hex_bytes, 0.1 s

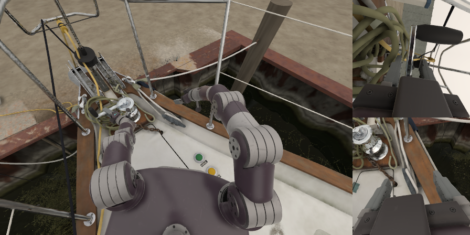R 37 698 617, -48 72 50, 73 0 69, 94. L -495 827 598, -86 -2 51, 3 -100 1, 41. Camera 1062, 0 83 55, 100 0 0

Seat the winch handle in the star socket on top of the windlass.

8008008008008008000008038047B38008008008E2
